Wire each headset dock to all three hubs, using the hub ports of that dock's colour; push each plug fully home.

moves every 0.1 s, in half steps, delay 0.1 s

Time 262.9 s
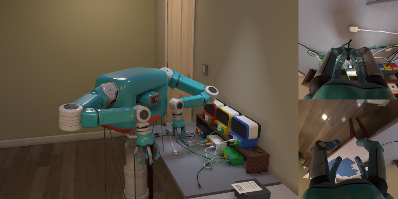C515 R498647541515599492595488528055t500466623i534500623m500534623r466500623e422589520 L544672660512599503418508556004t500507620i506500621m500489623r488500623e595616703

hold
hold
hold
hold
hold
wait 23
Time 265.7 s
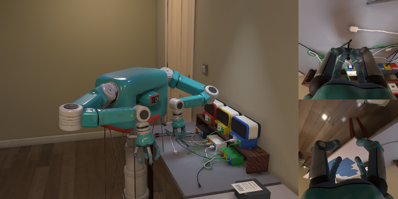C515 R498647541515599492595488528055t500466623i534500623m500534623r466500623e422589520 L544672660512599503418508556004t500507620i506500621m500489623r488500623e595616703

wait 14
L510502526507500503500
L518504551516500508500
L516504549515498507500
L512502533509498505500
L508500525506500505500
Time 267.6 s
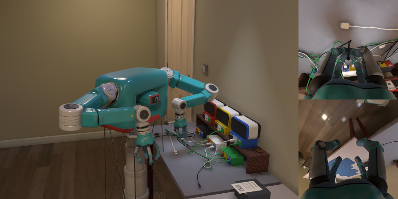C515 R498647541515599492595488528055t500466623i534500623m500534623r466500623e422589520 L547673669508599512417500556004t500507620i506500621m500489623r488500623e597613712

L506500521505502504500e492516538
L506502521503502503500e464574563
L510502526505498504500e438604579
L510502529507498503500e439590569
L512502533506498505500e434572568
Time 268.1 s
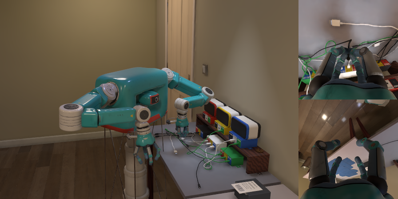C515 R498647541515599493595488528055t500466623i534500623m500534623r466500623e422589520 L550673675503599516417494556004t500507620i506500621m500489623r488500623e587629728

L518504548505498509500e431554585
L522506562506498512500e443522593
L524506566503498513500e444506591
L525508561495498509500e421516593
L525508561492496506500e401524590
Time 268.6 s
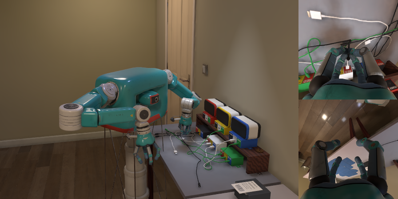C515 R498647541515599493595488528055t500466623i534500623m500534623r466500623e422589520 L555675690493598520417484554004t500507620i506500621m500489623r488500623e568637752

L527508571488496506500e397504592
L536510586485496506500e425440612
L545514591484496500500e445400612
L556520584484496487500e442406590
L554532570488498480500e441440560
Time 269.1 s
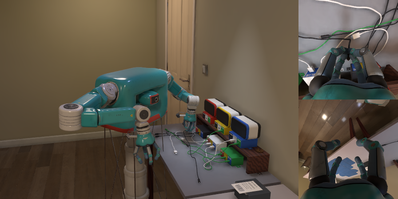C515 R498647541515599492595488528055t500466623i534500623m500534623r466500623e422589520 L565679711490599507416488552004t500507620i506500621m500489623r488500623e547623778

L546546551493498477500
L536554532497498475500
L521552515502500476500
L509538505504500480500
L503516500502500488500
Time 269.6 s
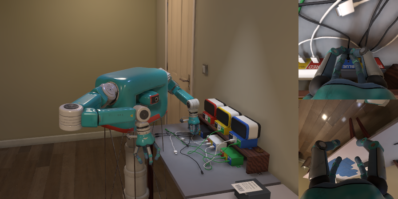C515 R498647541515599493595488528055t500466623i534500623m500534623r466500623e422589520 L576692721511599503415508552004t500507620i506500621m500489623r488500623e538623782

hold
hold
hold
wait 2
L507498503
L516498505500502500500
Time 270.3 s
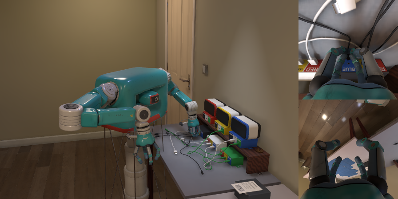C515 R498647541515599492595488528055t500466623i534500623m500534623r466500623e422589520 L576693721514599503415511552004t500507620i506500621m500489623r488500623e537623782

L516498505
L513498506
L512500504
L510502503
L509502502
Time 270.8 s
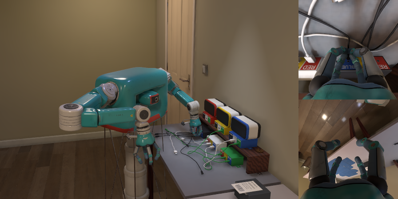C515 R498647541515599492595488528055t500466623i534500623m500534623r466500623e422589520 L580694722514599503416510553004t500507620i506500621m500489623r488500623e539622782

L509502502500500497500
L509498502501500496500
L510494503502500494500
L513494503501500493500
L513494503501500493500
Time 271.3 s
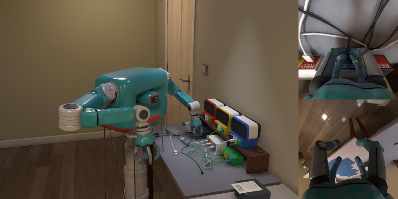C515 R498647541515599492595488528055t500466623i534500623m500534623r466500623e422589520 L582694722517598504416512553004t500507620i506500621m500489623r488500623e539622782

L515492504
L522492505
L523494506
L526494506
L528492507500500500500
